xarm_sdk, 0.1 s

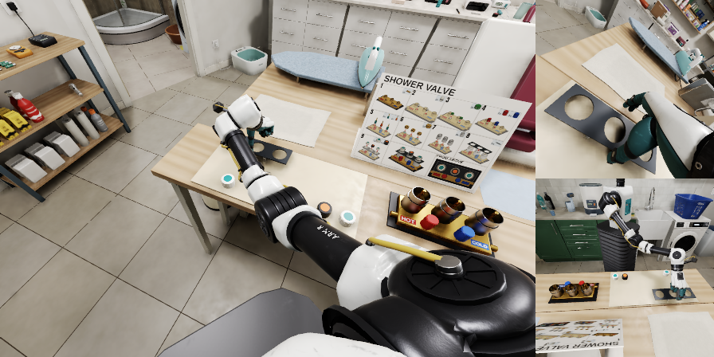R 653 -324 61, 0 0 -100, 62 -78 0, 89, tips 15 -5 125, 24 99 126, 7 99 126, -10 40 66, -21 39 59. Base. Camera 82 -41 630, 54 -32 -78, -48 -88 2
arm.set_servo_cartesian([653.4, -324.2, 61.3, -179.9, -0.1, 38.5])
arm.set_gripper_position(789)
arm.move_thumb(14.8, -5.3, 124.5)
arm.move_index(23.8, 98.9, 125.6)
arm.move_middle(6.6, 98.6, 125.5)
arm.move_ring(-9.6, 39.9, 65.8)
arm.move_little(-21.1, 38.6, 59.4)
base.move(0.0, 0.0, 0.0)

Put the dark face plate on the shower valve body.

arm.set_servo_cartesian([652.8, -324.0, 57.7, -179.9, -0.1, 38.3])
arm.set_gripper_position(790)
arm.move_thumb(15.1, -5.5, 124.5)
arm.move_index(23.8, 99.1, 125.6)
arm.move_middle(6.6, 98.8, 125.5)
arm.move_ring(-9.7, 39.9, 65.8)
arm.move_little(-20.9, 38.6, 59.5)
